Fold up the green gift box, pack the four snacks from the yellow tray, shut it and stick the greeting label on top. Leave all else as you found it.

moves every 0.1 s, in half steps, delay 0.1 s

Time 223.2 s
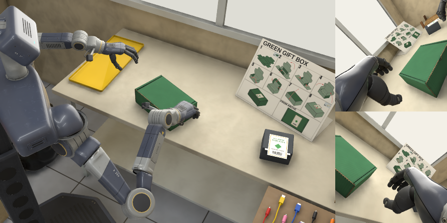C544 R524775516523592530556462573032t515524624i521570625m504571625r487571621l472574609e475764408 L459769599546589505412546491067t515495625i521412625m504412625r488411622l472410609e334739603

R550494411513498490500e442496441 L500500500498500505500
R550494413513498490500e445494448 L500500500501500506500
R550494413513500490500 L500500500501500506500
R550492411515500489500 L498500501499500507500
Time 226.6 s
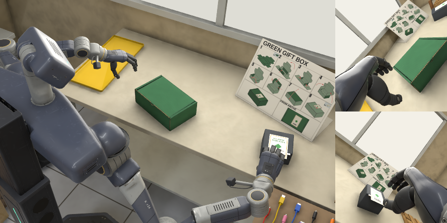C544 R597770469527567569524426563032t515523624i521571625m504571625r487571621l472574609e509772392 L458770583529595511411531466067t515495625i521412625m504412625r488411622l472410609e342730560

B503456537
B502465528
B501477519
B500490509
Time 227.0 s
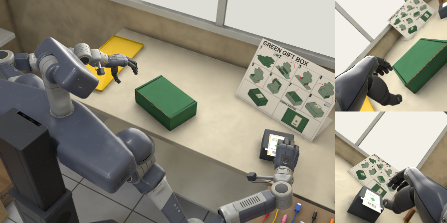C544 R608771477520567571519426565032t515523624i521571625m504571625r487571621l472574609e527772393 L459770578528595514415531458067t515495625i521412625m504412625r488411622l472410609e345730544

hold
hold
hold
hold
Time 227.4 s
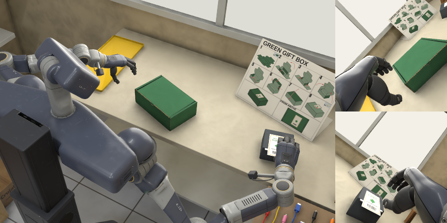C544 R607770478520567571518426565032t515523624i521571625m504571625r487571621l472574609e527772393 L458770578528595514415531458067t515495625i521412625m504412625r488411622l472410609e345730543

hold
hold
hold
hold
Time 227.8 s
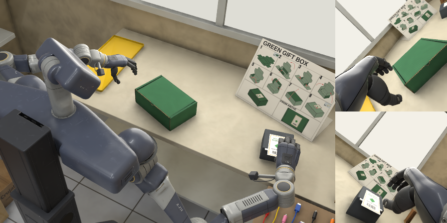C544 R608770477520567571518426565032t515523624i521571625m504571625r487571621l472574609e527772393 L458770578528595514415531458067t515495625i521412625m504412625r488411622l472410609e345730543

hold
R498528496508500498500
R499558494515500495500
R499572494517500494500
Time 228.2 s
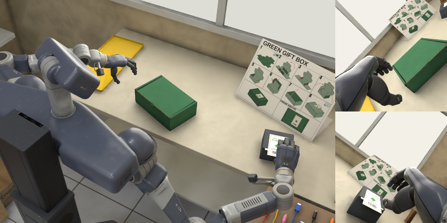C544 R608776477521563575517422560032t515523624i521571625m504571625r487571621l472574609e525777396 L458770578528595514415531458067t515495625i521412625m504412625r488411622l472410609e345730543

R499564494517500494500
R497538495512500497500
R498512496
hold
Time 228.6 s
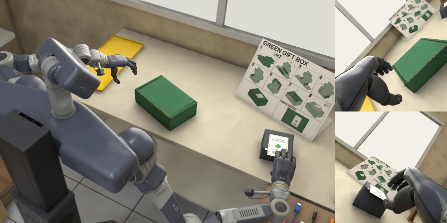C544 R608785476523556580515417553032t515523624i521571625m504571625r487571621l472574609e522782401 L458770578528595514415531458067t515495625i521412625m504412625r488411622l472410609e345730543

hold
hold
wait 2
R499496498e506492493
Re506492493
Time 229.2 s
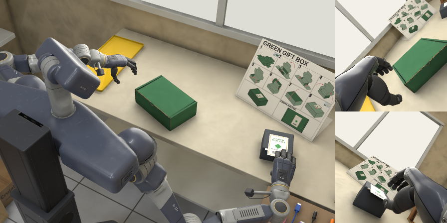C544 R608785476523556580515417554032t515523624i521571625m504571625r487571621l472574609e522781400 L458770578528595514415531458067t515495625i521412625m504412625r488411622l472410609e345730543

hold
hold
R501520513505498497500
R505538526510498498500
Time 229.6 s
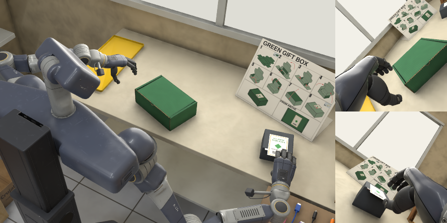C544 R608787477523554581514416553032t515523624i521571625m504571625r487571621l472574609e523781401 L458769578528595514415531458067t515495625i521412625m504412625r488411622l472410609e345730543

R506538532510500498500
R507524534
R509510533504500498500
R509500533
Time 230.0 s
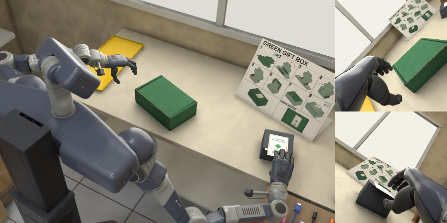C544 R610793485523550584513413548032t515523624i521571625m504571625r487571621l472574609e526781408 L458770578528595514415531458067t515495625i521412625m504412625r488411622l472410609e345730543

R508498532
R507498530
R504498518
R501498506
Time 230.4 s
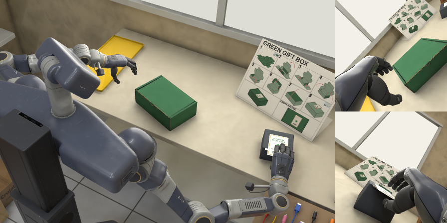C544 R612793491523550584513413548032t515523624i521571625m504571625r487571621l472574609e528780412 L458770578528595514415531458067t515495625i521412625m504412625r488411622l472410609e345730543

hold
hold
Rt500505500i500496500m500496500r500496500l500496500
Rt500506500i500495500m500495500r500495500l500495500
Rt500506500i500495500r500495500l500495500
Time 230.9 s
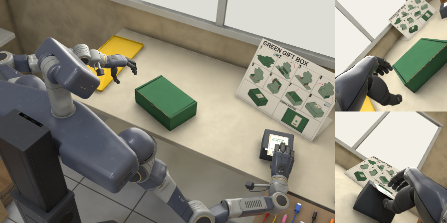C544 R612793491523550584513413548028t515525625i521569625m504569625r487569621l472572609e528781412 L458770578528595514415531458067t515495625i521412625m504412625r488411622l472410609e345730543

Rt500505500i500495500m500495500r500495500l500495500
Rt500504500i500495500m500495500r500495500l500495500
Rt500504500i500495500m500495500r500495500l500495500
Rt500504500i500495500m500495500r500495500l500494500
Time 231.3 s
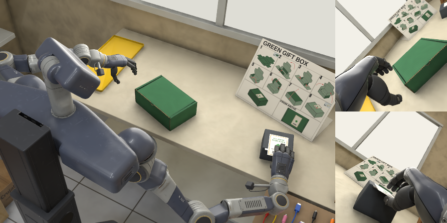C544 R612793491523550584513413548016t515531625i521562625m504563625r487563622l472565609e528781412 L458770578528595514415531458067t515495625i521412625m504412625r488411622l472410609e345730543

Rt500505500i500495500m500495500r500495500l500494500
Rt500505500i500495500m500495500r500495500l500494500
Rt500505500i500495500m500495500r500495500l500494500
Rt500505500i500495500m500495500r500495500l500494500
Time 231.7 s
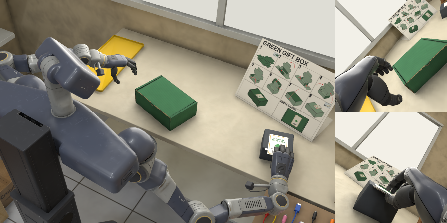C544 R612793491523550584513413548004t515537625i521556626m504557625r487557622l472558609e528781412 L458770578528595514415531458067t515495625i521412625m504412625r488411622l472410609e345730543

Rt500505500i500495500m500495500r500495500
R499496498t500503499i500498499m500499500r500494500l500496500
R498484501t500507497i499496498m500499499
R500472504t501509496r501498499
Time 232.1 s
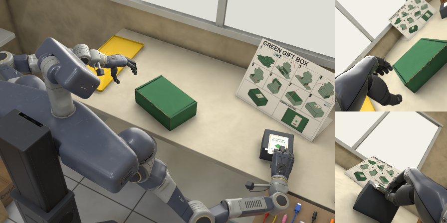C544 R612792491523550584513413548000t515539625i521553626m504553626r487551622l472552610e528780412 L458770578528595514415531458067t515495625i521412625m504412625r488411622l472410609e345730543

R501464506m500499499r501497499e506492489
R502462508i500496499m500498499l500498500
R502464508i500495499m500497499r500499500
R502466510
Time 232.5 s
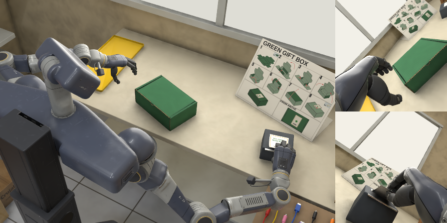C544 R613785493523550584513413548000t515541624i521553626m504553625r488548621l472550610e530779410 L458770578528595514415531458067t515495625i521412625m504412625r488411622l472410609e345730543

R502464514t500507498i500495498
R503462516
R504458518
R504454518
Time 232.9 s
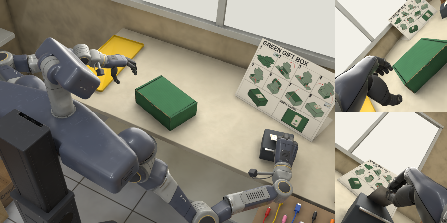C544 R614777496523550584513413548000t515541624i521552625m504553625r488548621l472549610e532777411 L458770578528595514415531458067t515495625i521412625m504412625r488411622l472410609e345730543

R502448514e515482493
R501448511
R500464504
hold
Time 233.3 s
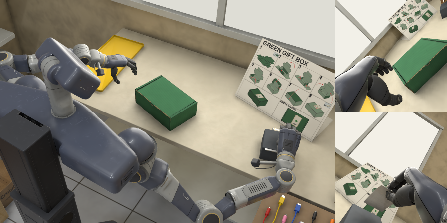C544 R615767499523550584513413548000t515541624i521552625m504553625r488548621l472549610e535774409 L458770578528595514415531458067t515495625i521412625m504412625r488411622l472410609e345730543

R497498499
hold
hold
hold
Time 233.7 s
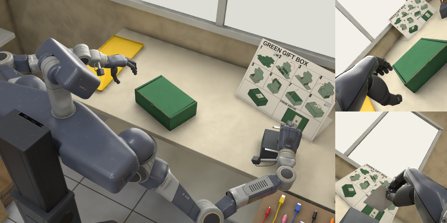C544 R615766499523550584513413548000t515541624i521552625m504553625r488548621l472549610e534774409 L458770578528595514415531458067t515495625i521412625m504412625r488411622l472410609e345730543

R478474510500504500500 L504500505501506502500t500492500i500508500m500508500r500508500l500508500
R457454522500506500500 L510500508500510504500t500489500i500512500m500512500r500512500l500511500
R438464533500508500500e474516477 L514500511500512504500t500494500i500506500m500507500r500507500l500506500
R429486541500510500500e469522481 L514500511500512504500t501489499i500505500m500503499r500505500l500504500
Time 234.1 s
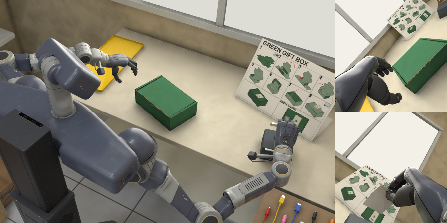C544 R609761503526550583515413548000t515541624i521552625m504553625r488548621l472549610e531776406 L460770579526596513412529462051t515487625i521421625m504421626r488420622l472419609e348730546

R425496548500510500500e467524486 L513500509500514504500t500499500m500502500l500502500
R425498548500510500500e474518488 L513500509500514504500t500499500i500502500m500502500
R424496546500510500500e484506483 L514500511501512506500t501483497i500511498m500507499
R424496546500510500500e504484474 L514500511501512506500t500499500i500501500m500501500
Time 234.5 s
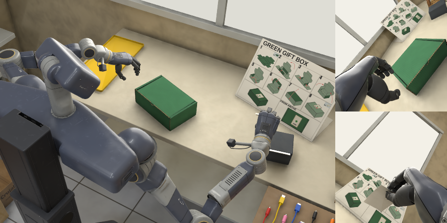C544 R593760513532550580519414547000t515541624i521552625m504553625r488548621l472549610e525779402 L463770582524597510408526471044t515483624i521424625m504423625r488423622l472422609e353730549

R427494547501510497500e539440460 L513500509500512504500i500498500
R429494546501510497500e576386459 L512500508500512504500t499509501
R430500543500510500500e582380487 L513500509500512504500
R426500545500510500500e565414523 L514500511500512504500
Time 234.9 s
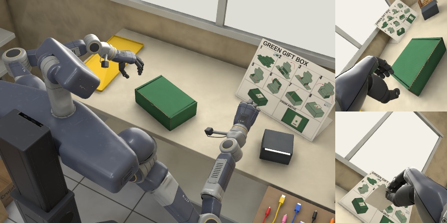C544 R577759523538550578521413545000t515541624i521552625m504553625r488548621l472549610e538760395 L466770584520598508404522480042t515482624i521424625m504424625r488423622l472421609e358731552

R427502547500512500500e549452548 L514500511500512504500
R427500547500512500500e535478563 L514500511500512504500
R424498546500510500500e526498572 L513500509500512504500
R424496546500510500500e518512582 L513500509501512506500
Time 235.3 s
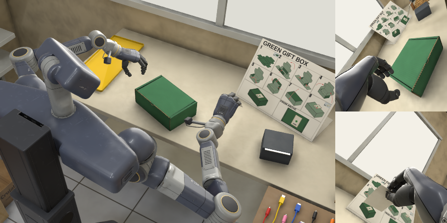C544 R561760533544550575526413543000t515541624i521552625m504553625r488548621l472549610e546754408 L470771587518598505402518489043t515482624i521424625m504424625r488423622l472421609e364732554

R425498548500512500500 L513498509501512506500
R425498548500512500500 L513498509500514504500
R425496548500510500500 L513500509500514504500
R427496547500510500500 L515500509500512504500
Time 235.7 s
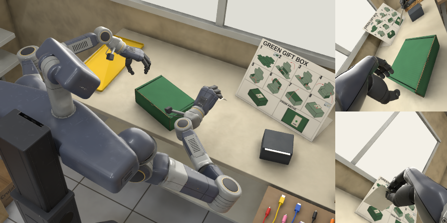C544 R545759543550550571529413541000t515541624i521552625m504553625r488548621l472549610e546760428 L473771589514599503401514499043t515482624i521424625m504424625r488423622l472421609e371732557

R427498547500512500500e478520605 L516500510500512504500e537490509
R424498546499512498500e470516608 L516500510500512504500e539490508
R424498546501510497500e462512605 L513500509501512506500
R425496548502510499500e454512600 L513500509501512506500
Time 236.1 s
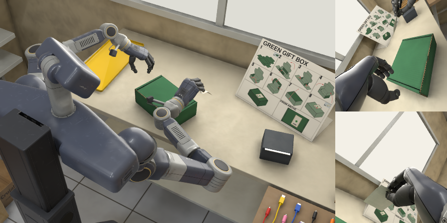C544 R529759554556550566532414539000t515541624i521552625m504553625r488548621l472549610e540763450 L476772592510599502401510508043t515482624i521424625m504424625r488423622l472421609e379731558

R425496548500510500500e447506599 L515500509500512504500
R424498546500510500500e442500595 L515500509500512504500
R426496545502510499500e432504586 L515500509501514506500
R426498545502510499500m501497498e420514574 L515498509501514506500
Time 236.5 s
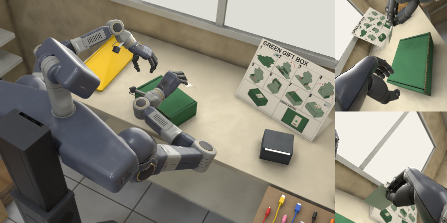C544 R513759564561550561535413536000t515541624i521552625m504553625r488548621l472549610e527765471 L479772595506600501402506518043t515482624i521424625m504424625r488423622l472421609e388730559

R436512538500510500500 L515500509500512504500
R448528530500508500500 L515500509500512504500
R469540519 L517500508501512506500
R487546506 L516500506501512506500
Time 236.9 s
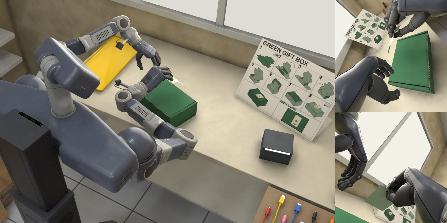C544 R500763572565550557537413533000t515541624i521552625m505553625r488548621l472549610e513767480 L482772597503600500404503528043t515482624i521424625m504424625r488423622l472421609e399728559

R497548497e491512495 L510498502500508504500
R497542495 L504498498
R495536494
R489528490
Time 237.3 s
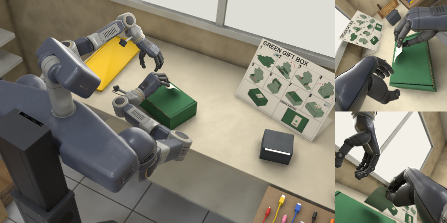C544 R499773572565550557537413533000t515541624i521552625m505553625r488548621l472549610e511770478 L484772598500600499405500532043t515482624i521424625m504424625r488423622l472421609e404727559

R487528486
R487530486
R490530487
R491528489e491506500
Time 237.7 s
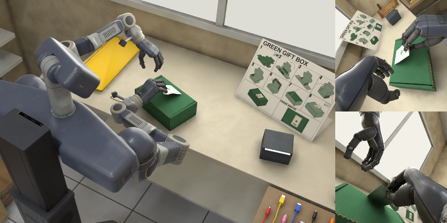C544 R496780570565550557537413533000t515541624i521552625m505553625r488548621l472549610e509774477 L484772598500600500405500532043t515482624i521424625m504424625r488423622l472421609e404727559

R495518494
R498506496
hold
hold
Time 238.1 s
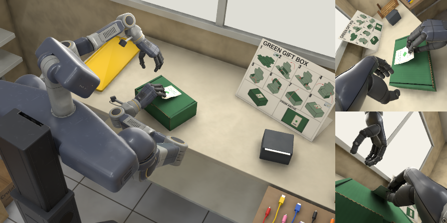C544 R495783569565550557537413533000t515541624i521552625m505553625r488548621l472549610e509774477 L484772598500600500405500532043t515482624i521424625m504424625r488423622l472421609e404727559

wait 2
L500496496
Rt501507498 L502496495
hold
L500498496
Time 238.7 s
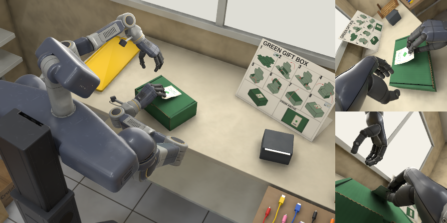C544 R495783569565550557537413533000t516541624i521552625m505553625r488548621l472549610e509774477 L484772598500600500405500532043t515482624i521424625m504424625r488423622l472421609e404727559

hold
L500500496
L521508479
L550518455
L566524443
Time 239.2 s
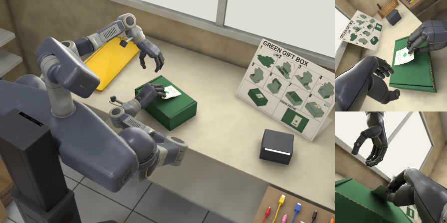C544 R495783569565550557537413533000t516541624i521552625m505553625r488548621l472549610e509774477 L487774595500600499405500532043t515483624i521424625m504424625r488423622l472421609e405729558

L568526442e535508490
L566526443
R501498497 L564524447
L549532458
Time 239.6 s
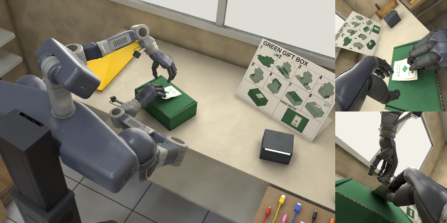C544 R495783569565550557537413533000t516541624i521552625m505553625r488548621l472549610e509774477 L502780584500600500405500532043t515482624i521424625m504424625r488423622l472421609e413731556

L530540473
R499500498 L511536486
R499502498 L502522495
R499504498 L498514496
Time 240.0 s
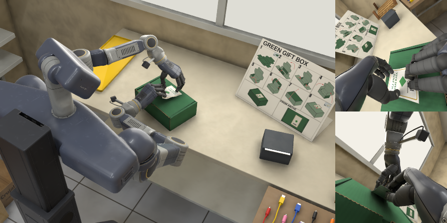C544 R496783569565550557537413533000t516541624i521552625m505553625r488548621l472549610e509774477 L508787579500600499405500532043t515482624i521424625m504424625r488423622l472421609e416735555

L498512496
R502502499 L499514498
R502502499 L499518498
R500502500 L499522498m500499500
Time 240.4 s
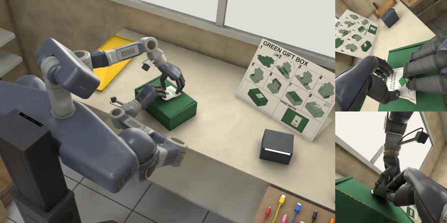C544 R496785569565550557537413533000t515540624i521552625m505553625r488548621l472549610e509775476 L508789579500600500405500532044t515484624i521424625m504424625r488423622l472421609e417736554

L497526499
R497498499 Lt500498501
Rt503511497i499497499m499499500 Lt500497501i501500501
Lt500496500i500501500
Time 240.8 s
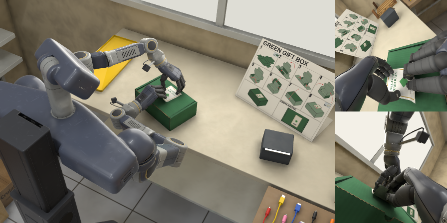C544 R496785569565550557537413533000t515538625i521551625m505552624r488548621l472549610e509775476 L508789579500600500405500532045t515484624i521424625m504425625r488423622l472421609e417736554

R500496500 L497524499499502498500t500491499i500504500m500501500
Lt500488498i500505499m500502500
hold
Rt502510497i500497499 Lt500492499i500501500m500501500
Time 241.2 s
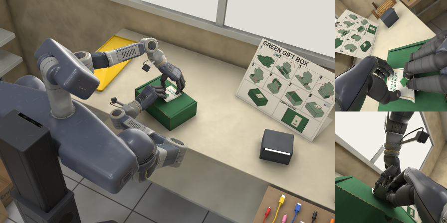C544 R496785569565550557537413533000t515538625i520552625m504552625r488549622l472549610e509775476 L508789579500600500405500533042t516483624i521428625m504425624r488423622l472421609e417736554

Rt501504499i500499500m500499500 Lt500494500m500500501
Rt500499500i500501500m500501500r500501500 Lt500496500i500497501
Rt500498500i500502500m500502500r500502500l500502500 Lt500497500m500499501
Rt500497500i500503500m500504500r500504500l500504500 Lt500498500
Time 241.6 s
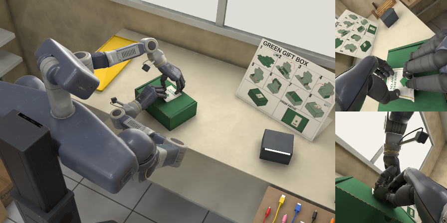C544 R496785569565550557537413533001t515536626i521553625m504553625r488549622l472549610e509775476 L508789579500600500405500533040t516482624i521429625m504426624r488423622l472421609e417736554

Rt500497500i500505500m500505500r500505500l500505500
Rt500491499i500510500m500510500r500515501l500516500 Li500496500
Rt500491498i500509500r500512500 Lt500499500
Rt500491498r500509500l500509500
